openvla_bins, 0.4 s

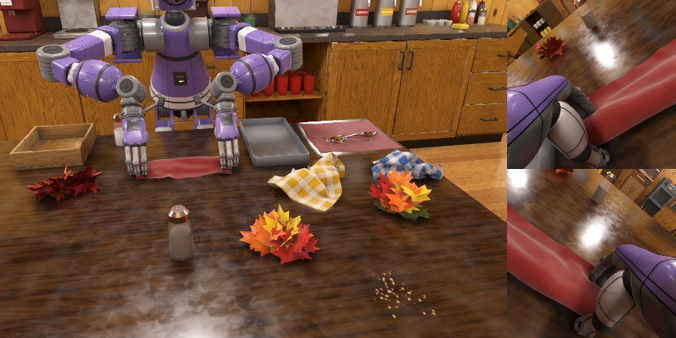R -319 -9 1137, 0 90 44, 19 43 -88, 61, tips 15 11 124, 21 86 126, 4 86 125, -12 84 122. L -88 -27 1175, 0 90 44, -18 -43 88, 60, tips 15 -9 125, 21 -84 125, 4 -85 125, -13 -84 121. Base. Camera 1258, 0 -90 -44

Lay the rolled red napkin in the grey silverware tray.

128 128 128 128 128 128 150 128 124 128 128 129 128 128 128 128 128 127 128 128 128 128 128 128 128 150 128 131 128 128 126 128 128 127 128 128 129 128 128 128 128
